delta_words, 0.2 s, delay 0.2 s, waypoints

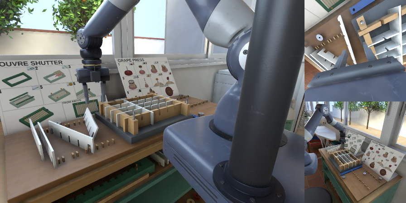R -219 190 639, 1 100 0, 86 -1 51, 52. Base. Camera 317, 0 29 96, 100 -2 0

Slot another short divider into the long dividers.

R left 39 down 37 near 16 cw 2 open 6 B500500500
